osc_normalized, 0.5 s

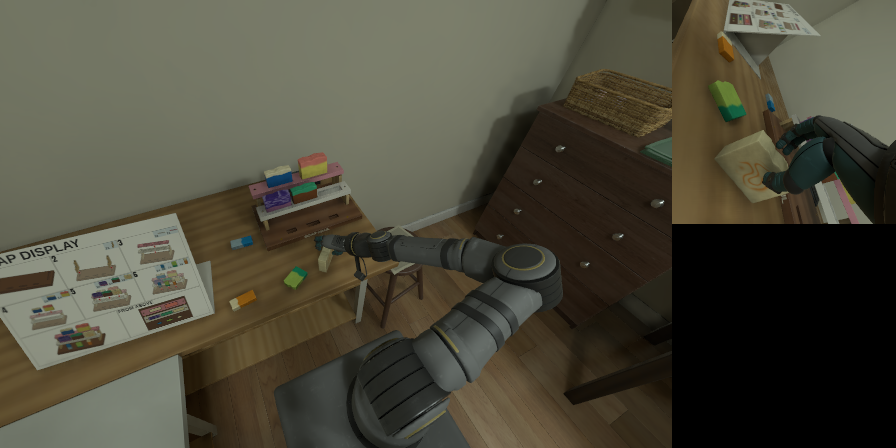R 491 -62 47, 44 4 -90, 63 70 34, 34, tips 13 16 104, 20 63 106, 6 64 105. Base. Camera 11 125 735, 61 -28 -74, -41 -91 0

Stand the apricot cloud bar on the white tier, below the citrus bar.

[0.007, -0.001, -0.051, 0.000, 0.000, 0.000, 0.55, 0.001, 0.053, -0.009, -0.003, -0.030, -0.008, 0.000, -0.030, -0.004, 0.000, 0.000, 0.000]
